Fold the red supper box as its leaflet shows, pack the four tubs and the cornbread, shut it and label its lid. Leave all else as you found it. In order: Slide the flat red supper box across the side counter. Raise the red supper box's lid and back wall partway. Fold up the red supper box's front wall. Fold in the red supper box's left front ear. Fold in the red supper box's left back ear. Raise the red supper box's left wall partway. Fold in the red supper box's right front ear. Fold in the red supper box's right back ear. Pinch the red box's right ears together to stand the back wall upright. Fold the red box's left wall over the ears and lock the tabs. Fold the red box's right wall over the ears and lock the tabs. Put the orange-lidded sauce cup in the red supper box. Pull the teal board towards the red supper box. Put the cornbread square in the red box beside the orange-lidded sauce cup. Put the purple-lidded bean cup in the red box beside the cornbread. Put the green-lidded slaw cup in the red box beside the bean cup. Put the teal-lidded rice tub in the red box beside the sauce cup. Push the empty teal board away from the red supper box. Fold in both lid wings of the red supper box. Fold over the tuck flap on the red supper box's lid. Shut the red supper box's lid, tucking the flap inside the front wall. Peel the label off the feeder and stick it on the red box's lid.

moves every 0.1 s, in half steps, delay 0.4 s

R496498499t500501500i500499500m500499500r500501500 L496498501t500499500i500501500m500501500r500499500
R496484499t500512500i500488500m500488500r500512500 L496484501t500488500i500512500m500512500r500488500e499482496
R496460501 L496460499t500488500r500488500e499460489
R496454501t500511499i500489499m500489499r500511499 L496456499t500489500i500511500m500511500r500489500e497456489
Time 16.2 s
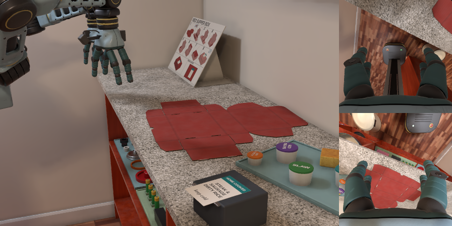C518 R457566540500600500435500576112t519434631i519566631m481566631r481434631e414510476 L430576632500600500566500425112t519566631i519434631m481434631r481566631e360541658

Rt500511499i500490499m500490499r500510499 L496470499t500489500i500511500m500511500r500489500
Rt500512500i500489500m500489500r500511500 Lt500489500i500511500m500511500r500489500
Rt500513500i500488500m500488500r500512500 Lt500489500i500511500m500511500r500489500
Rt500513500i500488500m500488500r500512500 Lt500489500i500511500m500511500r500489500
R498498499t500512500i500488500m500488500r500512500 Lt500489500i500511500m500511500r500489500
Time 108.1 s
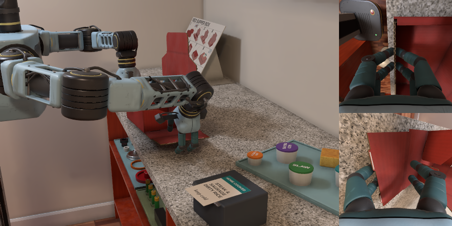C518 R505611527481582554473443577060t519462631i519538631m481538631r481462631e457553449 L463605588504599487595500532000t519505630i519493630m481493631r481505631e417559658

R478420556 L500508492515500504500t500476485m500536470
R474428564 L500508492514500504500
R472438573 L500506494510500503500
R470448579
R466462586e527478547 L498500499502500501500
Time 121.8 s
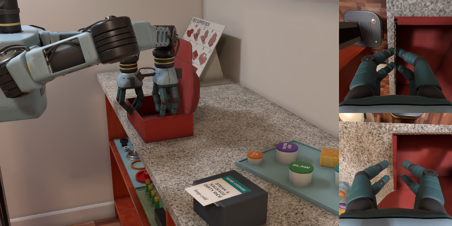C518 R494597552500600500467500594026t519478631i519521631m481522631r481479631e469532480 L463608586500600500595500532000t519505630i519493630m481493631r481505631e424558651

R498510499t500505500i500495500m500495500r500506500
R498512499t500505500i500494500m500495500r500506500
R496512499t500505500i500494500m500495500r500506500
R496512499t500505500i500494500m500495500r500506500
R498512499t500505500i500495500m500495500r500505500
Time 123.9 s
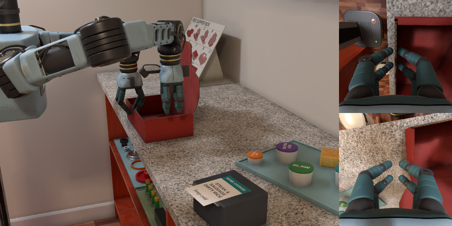C518 R501592537501600503487497599016t519484631i519516631m481516631r481485631e466531470 L463608586500600500595500532012t519514631i519485631m481486631r481514631e424558651

R566496379507560498500e476516460 L491442547482442505500
R567496382507560496500e480516468 L489458557479430507500
R567496382507558496500e485512477 L490470561478424506500
R568498380505558495500 L489472563478422506500
R568496380505560495500 L490474561477422508500
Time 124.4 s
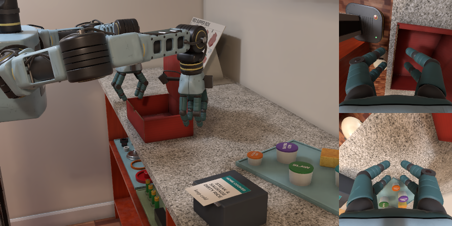C518 R516591510505600509533490594021t519482631i519518631m481518631r481481631e458535454 L463594589500600495588502547040t519528631i519472631m481472631r481528631e422554654

R562496386505556495500 L490474561477422508500
R542496422503538497500 L490476561478422506500
R520498464501520498500 L487474563476422506500
R504498493 L487474563476422506500
L487476563476422506500
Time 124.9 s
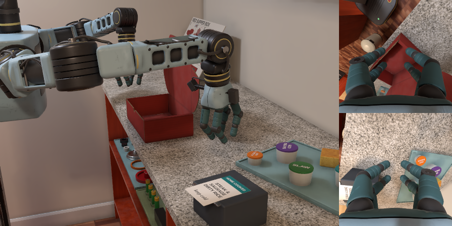C518 R532591483512599511571484568021t519482631i519519631m481518631r481481631e454538448 L461587602503598478546518587040t519528631i519472631m481472631r481528631e408554665

R498498501 L488476561478424506500e423488523
L488474559478424506500
L486474558478422506500
L489476555478426506500
L491484539484450504500
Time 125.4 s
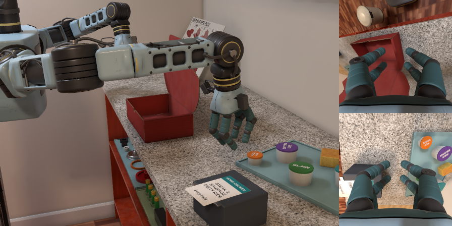C518 R536590475514598511579483559021t519482631i519519631m481518631r481481631e455539448 L459581616517593466487536592040t519528631i519472631m481472631r481528631e390554673

L495492519493476502500
hold
hold
hold
B501500500
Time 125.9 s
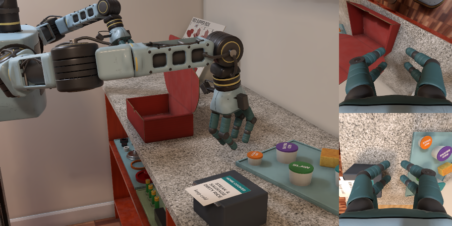C518 R536590475514598510579483559021t519482631i519519631m481518631r481481631e455539448 L458576627531588464443547567040t519528631i519472631m481472631r481528631e374551676

B508500500
B520501501
B532502501
B536502501
B532501501
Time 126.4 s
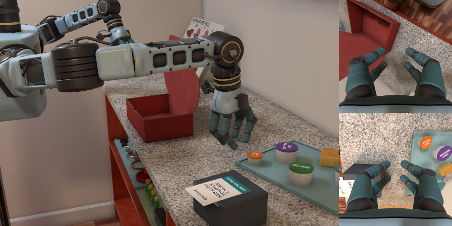C518 R537590475514598510579483559021t519482631i519519631m481518631r481481631e455539448 L458576628531588465442547566040t519528631i519472631m481472631r481528631e374551676

B520501501
hold
hold
hold
hold
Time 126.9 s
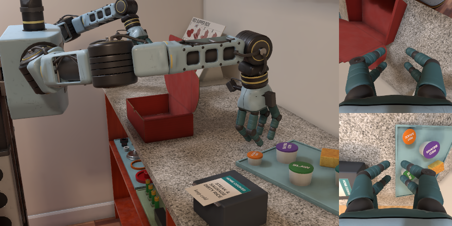C518 R554591482513599510579484559021t519482631i519519631m481518631r481481631e470539454 L475577634531588464441547566040t519528631i519472631m481472631r481528631e388551681

hold
hold
hold
hold
hold
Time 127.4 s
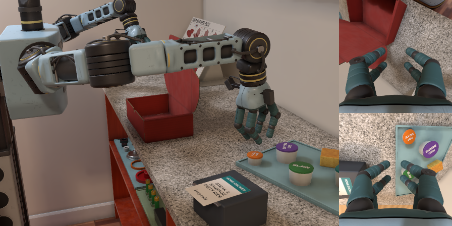C518 R552590481514598511579483559021t519482631i519519631m481518631r481481631e471539454 L473576633532588465442547566040t519528631i519472631m481472631r481528631e389551681

hold
hold
R505534505
R508568508
R511594511
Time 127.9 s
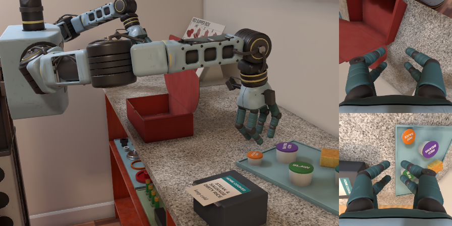C518 R552590481514598510579483559021t519482631i519519631m481518631r481481631e471539454 L473576633532588465442547566040t519528631i519472631m481472631r481528631e389551681

R514596510
R514586510
R510572509
R506556508e512514516
R503542505
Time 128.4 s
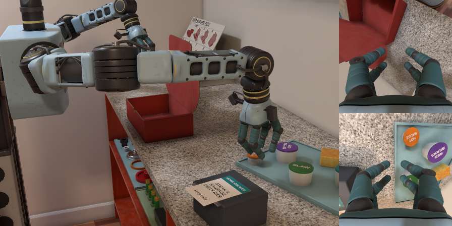C518 R554603483513599510579483559021t519482631i519519631m481518631r481481631e473542456 L473576634531588465442547566040t519528631i519472631m481472631r481528631e389551681

R501524502
hold
hold
hold
Rt500505500i500495500m500496500r500505500
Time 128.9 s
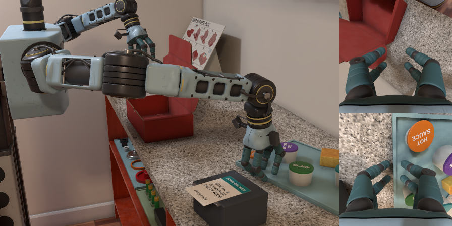C518 R557617485513599510579483559021t519482631i519519631m481518631r481481631e477547459 L473576634531588465442547566040t519528631i519472631m481472631r481528631e389551681

hold
Rt500505500i500495500m500495500
Rt500505500i500494500m500495500r500505500
Rt500505500i500494500m500495500r500505500
Rt500503500i500494499m500495500r500505500
Rt500499500i500493499m500495500r500499500
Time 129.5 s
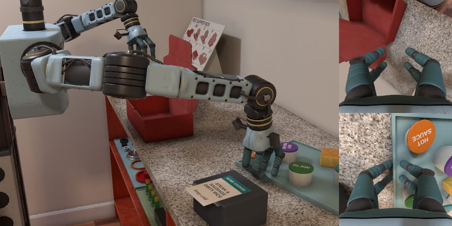C518 R557618485514598511579483559014t519486631i519516631m481515631r481485631e477547459 L473576634531588465442547566040t519528631i519472631m481472631r481528631e389551681

Ri500493499m500495500r500499499
Ri500494500m500495500r500499500
Ri500495500m500495500
Rt500509496i500490495m500489494r500512495
R497504497t500517492i500480487m500478487r500524488
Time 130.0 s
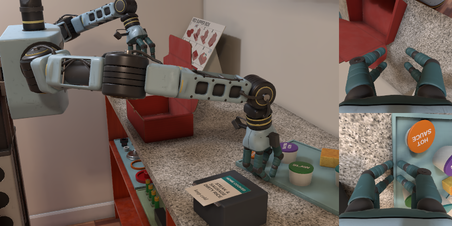C518 R557617485514598511579482559006t519488632i519510631m481510631r481488631e477547459 L473576634531588465442547566040t519528631i519472631m481472631r481528631e389551681

Rt500517492i500480487m500479487r500524487
Rt500509496i500489494m500489494r500515493
Rt500510496i500488493m500488493r500516492
Rt500499501i500502502m500503502r500501500
Rt500502499i500498499m500498499r500506498
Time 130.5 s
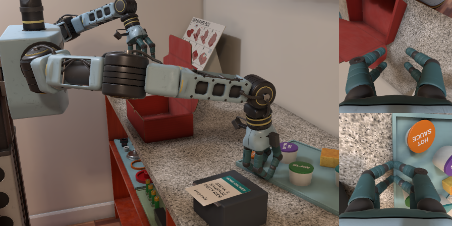C518 R557617485514598510579482559000t519493629i519501628m481501628r481492629e477547459 L473576634531588465442547566040t519528631i519472631m481472631r481528631e389551681

Ri500497499m500497499
Rt500505498i500495498m500495498r500508497
Rt500504499i500497499m500496499r500507497
R498504501
R495504503
R491504504
R488504505i500496499
R486504507
R486506505t500505498i500494498m500495498r500509497
R489506503t500506498i500493497m500493497r500510496
